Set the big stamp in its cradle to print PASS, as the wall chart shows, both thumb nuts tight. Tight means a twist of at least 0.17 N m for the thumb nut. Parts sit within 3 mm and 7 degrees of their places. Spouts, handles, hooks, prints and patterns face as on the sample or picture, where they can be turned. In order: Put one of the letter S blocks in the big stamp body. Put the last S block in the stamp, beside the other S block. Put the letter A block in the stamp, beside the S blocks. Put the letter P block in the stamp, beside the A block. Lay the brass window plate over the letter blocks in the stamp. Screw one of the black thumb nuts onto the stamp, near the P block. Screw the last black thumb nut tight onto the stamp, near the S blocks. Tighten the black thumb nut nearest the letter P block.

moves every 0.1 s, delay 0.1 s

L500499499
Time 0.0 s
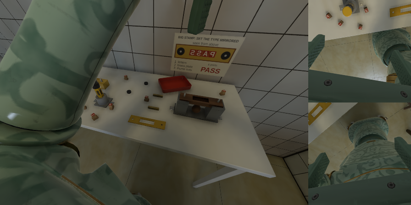C546 R523508272500600500578500438110e575482230 L440511336499600500578500438110e493489302 E538546

B500501503
R500499499 B501504511
L499500500 B503508523
B504512535
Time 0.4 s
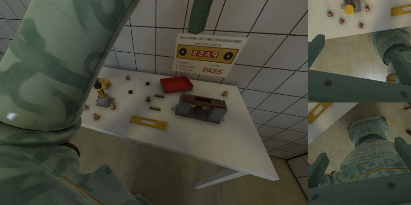C546 R523508272499600500578500438110e574482231 L440511336499600500578501438110e493489302 E538546

R498500501 B504516545
R498500500 B505519554
B506522562
B507524569
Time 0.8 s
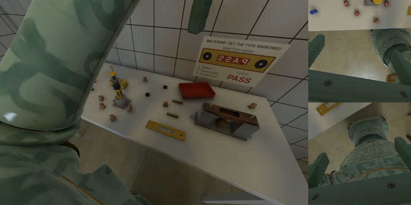C546 R523508272499600500578500438110e574482231 L440511336499600500578500438110e493489302 E538546

B507526574
B507527577
B507528579
B507528578
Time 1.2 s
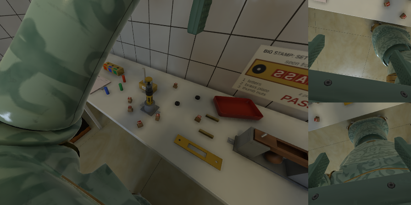C546 R523508272500600500578500438110e575482230 L440511336499600500578500438110e493489302 E538546

B506527576
B506526573
B506523566
B506521559
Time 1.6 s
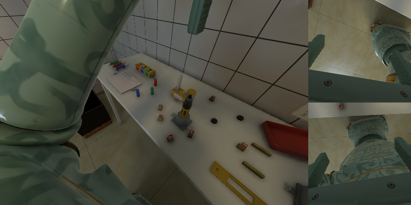C546 R523508272500600499578500438110e575482230 L440511336500600500578500438110e494489302 E538546

B505518551
B504514542
B503511531
B502507519
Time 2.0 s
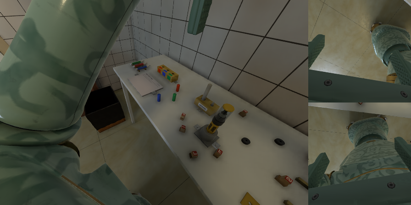C546 R523508272500600499578500438110e575482230 L440511336500600500578500438110e494489302 E538546

B501503508
hold
hold
hold
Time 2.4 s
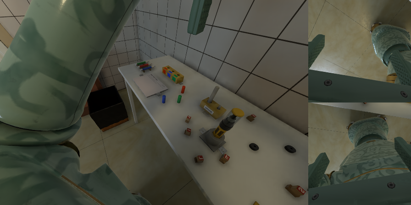C546 R523508272500600500578500438110e574482230 L440511336499600500578500438110e493489302 E538546

hold
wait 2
E498500
E485500
E459500
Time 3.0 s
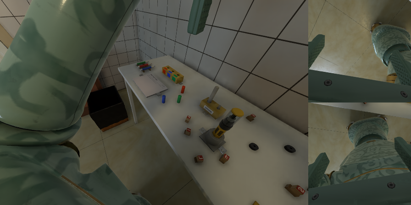C546 R523508272500600500579500438110e575482231 L439511336499600500579500438110e493489302 E538546

E426499
E394499
E369499
E354499
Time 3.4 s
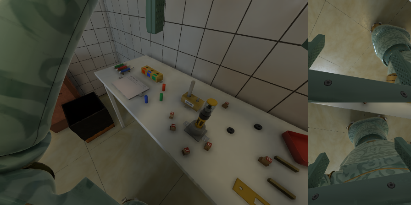C546 R509508277500600499594500466110e571482254 L409511311500600500594500467110e471489296 E519546

E351499
E359499
E379499
E408499
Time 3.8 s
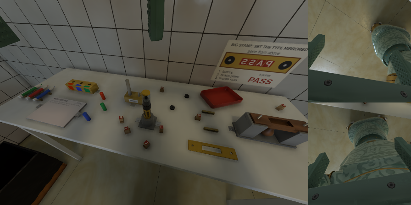C546 R479508273500600499596500528110e543482291 L379511242500600499596500528110e438489266 E483546

E444499
hold
hold
hold
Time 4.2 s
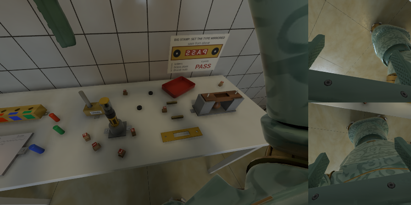C545 R469508266500600499586500551110e526482299 L380511211500600499586500551110e431489249 E469545

hold
hold
hold
R503506506500501500460
R506514514500502500460
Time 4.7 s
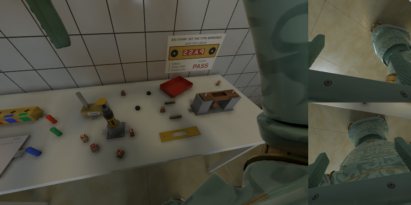C545 R469509267500600500586500551110e527483301 L380511210500600500586500552110e431489249 E469545

R511525525500504500460
R515534533500506500460
R517540539500506500466
R517542542500506500500
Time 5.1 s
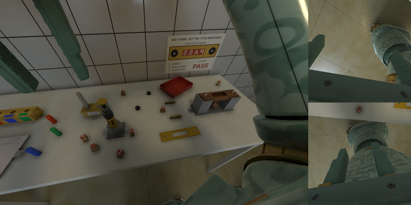C545 R475524280500600499589500545036e534492314 L380511210500600500586500552110e431489248 E469545

R518543542500507500500
R519544542501507500500
R521544541501507500500
R524543539500507500500e534534520
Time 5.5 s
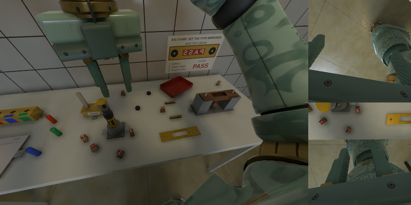C545 R483543298500600500594500535036e547506326 L380511210500600500586500552110e431489248 E469545

R526543537500507500500
R528544536501507500500
R530544534501507500500
R531543533501507500500
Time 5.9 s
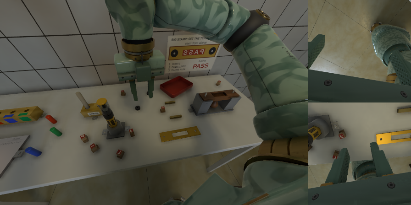C545 R495563314500600499597501525036e564521331 L380511210500600499586500552110e431489248 E469545

R532543533500507500500
R532542532500506499500
R529540530501506499500
R524537525501505500500
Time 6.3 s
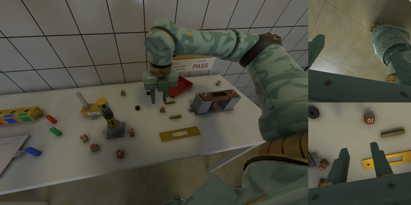C545 R509581328500600499599500516036e580531330 L380511210500600499586500552110e430489248 E469545

R514529514
R505521505501501500500
R500510500
R500503499
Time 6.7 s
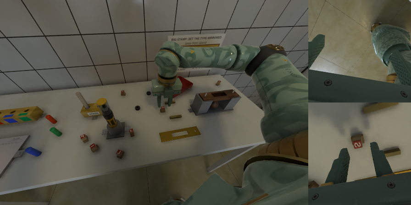C545 R512591331500600500599500513036e585536329 L380511210500600499586500552110e431489248 E469545

hold
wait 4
R500498499
hold
hold
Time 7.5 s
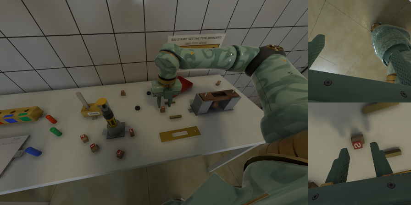C545 R512591331500600500599500513036e584536329 L380511210500600499586500552110e431489248 E469545

hold
R499505499500501500500
R499510499
R499512499
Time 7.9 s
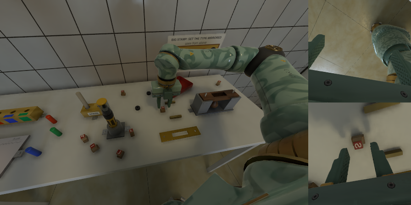C545 R512593331500600500599500512036e584537329 L380511210500600499586500552110e431489248 E469545

R499511499
R500510500
R500509500500500500464
R500505500
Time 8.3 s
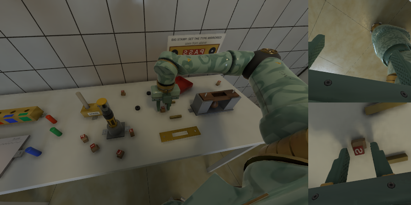C545 R512598331500600500599500512027e584539329 L380511210500600499586500552110e431489248 E469545

hold
hold
R500498499
R500491499
R502482499500503500500
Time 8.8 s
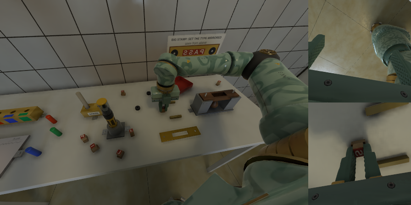C545 R512597331500600500599500512015e584539329 L380511210500600499586500552110e431489248 E469545

R507475500500515500500
R513474501500528500500
R518478502500540500500
R521484502499547500500
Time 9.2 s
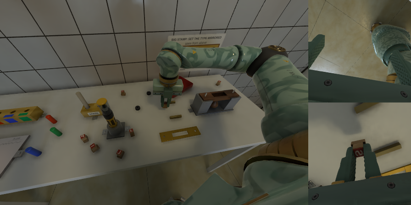C545 R515587331500600500599500483015e588536327 L380511210500600499586500552110e431489248 E469545

R522486502499549501500
R523487502500549500500
R523487502500549500500
R522487502500550500500
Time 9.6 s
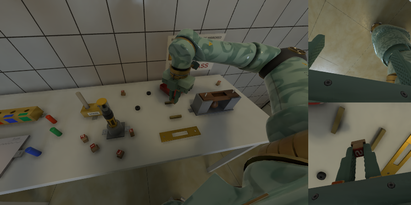C545 R525582333500600500562500422015e597536322 L380511210500600499586500552110e430489248 E469545

R522487502500550500500
R522487502499549500500
R522487501499549500500
R522487501500549500500
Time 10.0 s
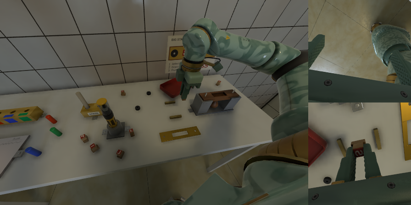C545 R534576334499600500493500400015e604536317 L380511210500600499586500552110e431489248 E469545

R522487502500549499500
R523487502499550500500
R522487502499549500500
R522487502500549500500
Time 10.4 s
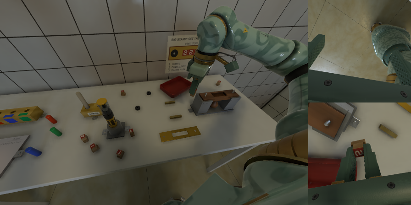C545 R544570335499600500427499432015e610537312 L380511210500600499586500552110e431489248 E469545

R522489502500549500500
R522491502500550500500
R522493502499550500500
R522495502499549500500
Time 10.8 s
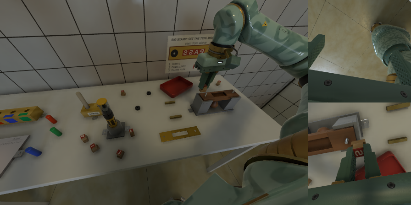C545 R553566336499600500400499499015e615537306 L380511210500600499586500552110e430489248 E469545

R522497502499549499500
R522498502500549499500
R522499502500550500500
R522500502500549500500
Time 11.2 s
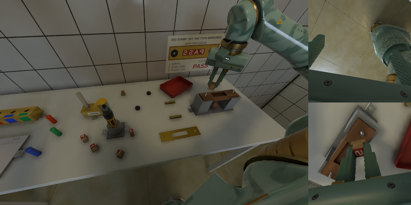C545 R563565337500600500425500567015e620537300 L380511210500600499586500552110e431489248 E469545

R521502502500545500500
R518505502500539500500e508504489
R511511501500525500500e506505492
R504515500500510500500e504505494
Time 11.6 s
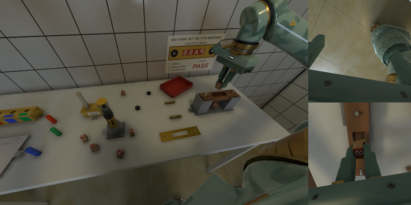C545 R571566338500600500479500598015e623538295 L380511210500600499586500552110e431489248 E469545

R500514499500502500500
R500511499
R500506500
hold
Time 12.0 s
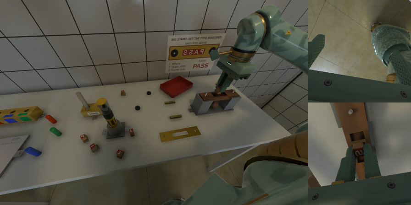C545 R572572338500600500483500598015e624539293 L380511210500600499586500552110e431489248 E469545

R500499499
hold
hold
R498501499
R496503498
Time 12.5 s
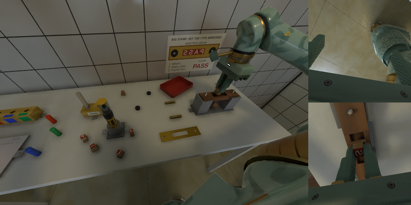C545 R571572338500600500483500598015e624539293 L380511210500600499586500552110e431489248 E469545

R495505498500500501500
R496505498
R498505499
R499506499
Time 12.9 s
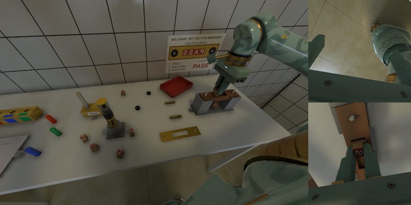C545 R569575337499600500483500599015e624539293 L380511210500600499586500552110e431489248 E469545

R499506499
R499505499
hold
hold
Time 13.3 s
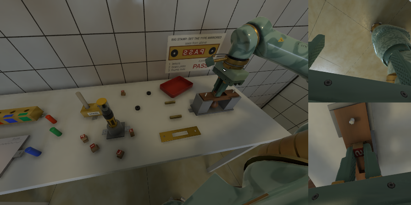C545 R569577337499600500483500599015e624539293 L380511210500600499586500552110e431489248 E469545

hold
R500501500500500500521
hold
hold
R500499499
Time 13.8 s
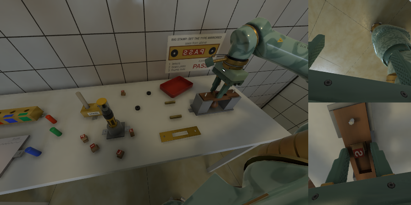C545 R569577337499600500483500598036e624539293 L380511210500600499586500552110e431489248 E469545

R500494499
R499485499
R489478502500496500500
R471475507500489500500
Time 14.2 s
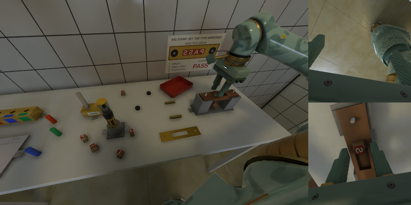C545 R567572337499600500481500598036e623539296 L380511210500600499586500552110e430489248 E469545

R455480511500483500500
R444489513500479500500
R439498514500477500500e458489543
R438504514501477500500e454491539
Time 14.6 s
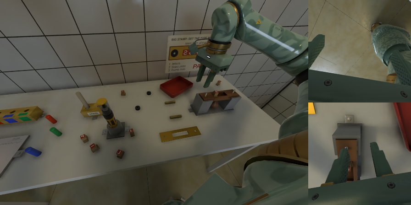C545 R545567343500600499453501588036e607535314 L380511210500600499586500552110e431489248 E469545

R438507515501477500500
R438509515501477500500
R438510515501477501500
R439511514501477501500
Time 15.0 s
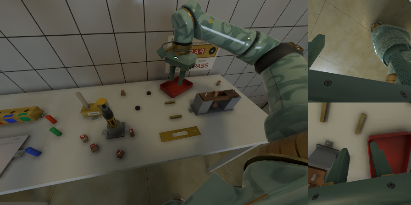C545 R518570349500600499426501567036e585533328 L380511210500600499586500552110e431489248 E469545

R439512514501477501500
R438514515501477500500
R439515515501477500500
R439515515501477501500
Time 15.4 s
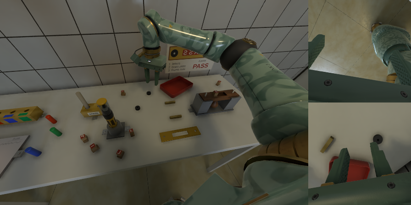C545 R492576355501600499408501538036e559533334 L380511210500600499586500552110e431489248 E469545

R440516515501477501500
R440516515501477501500
R443516514501479501500
R449516513501481501500
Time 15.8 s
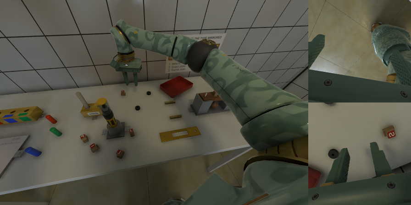C545 R466583361501600498400501506036e531534330 L380511210500600499586500552110e431489248 E469545

R464516510502486501500
R484517505
R497514503
R501507502501500501500
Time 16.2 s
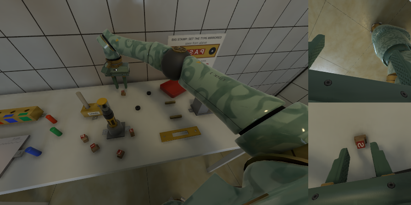C545 R457590364500600500400500494036e517537324 L380511210500600499586500552110e431489248 E469545

hold
hold
hold
hold
hold
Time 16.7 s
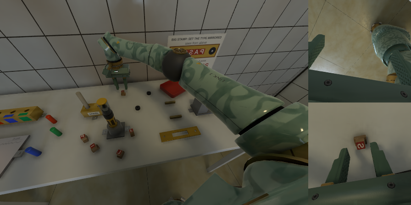C545 R457591364500600500400500494036e518537325 L380511210500600499586500552110e431489248 E469545

R501500500
hold
R501499500
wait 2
R499505501
R498510502500501500500
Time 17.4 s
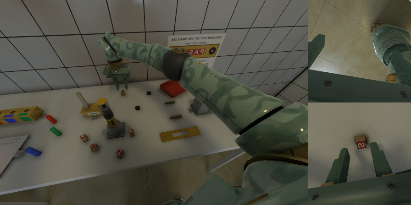C545 R457591364500600500400500494036e517538324 L380511210500600499586500552110e431489248 E469545

R498512501
R499511500500501500500
R500510500
R500508500500500500464
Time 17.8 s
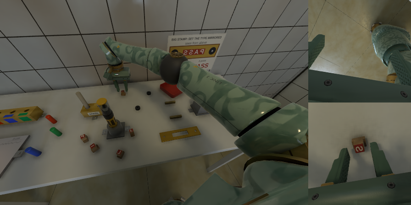C545 R456596365500600500400500495036e516540324 L380511210500600499586500552110e431489248 E469545

R500505500
hold
hold
R501499500
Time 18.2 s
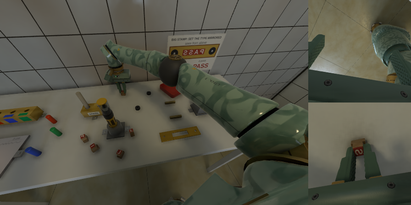C545 R456598365500600500400500495015e515541323 L380511210500600499586500552110e431489248 E469545

R501492500
R503482499500501500500
R514474496500505500500
R529472493500510500500
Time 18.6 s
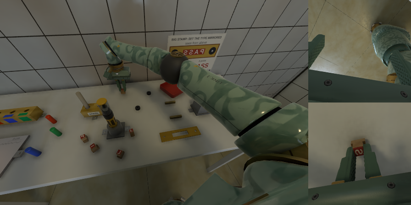C545 R459591364500600500400500498015e520537326 L380511210500600499586500552110e431489248 E469545

R545476490499515500500
R555480487499519500500
R560482486499521500500
R561482485499521500500
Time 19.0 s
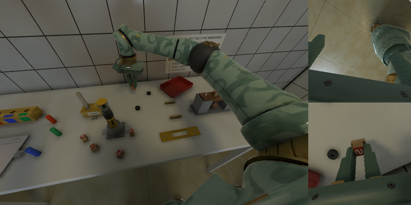C545 R480582360499600501403499524015e547534334 L380511210500600499586500552110e431489248 E469545

R560482485499521499500
R559483486499521499500e557500495
R559483486499521499500
R560483486499520500500
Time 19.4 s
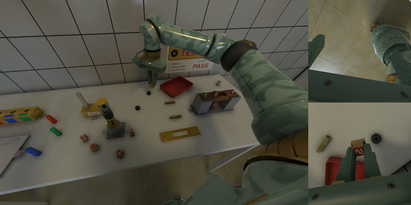C545 R505575354500600501415499552015e573534332 L380511210500600499586500552110e430489248 E469545

R560482486499520500500
R560483486499521499500
R560485485499521499500
R560488485499521499500
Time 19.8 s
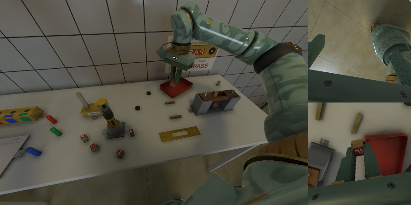C545 R530568348499600501434499575015e595533323 L380511210500600499586500552110e430489248 E469545

R561491486499522499500
R562493486499522500500
R562497485499522500500
R560500486499521499500
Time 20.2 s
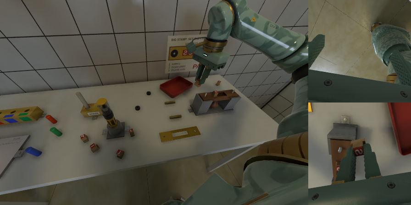C545 R556566342499600500461500592015e614536307 L380511210500600499586500552110e430489248 E469545

R554503488500519499500
R544506490500515499500
R526511493499509500500
R510515497
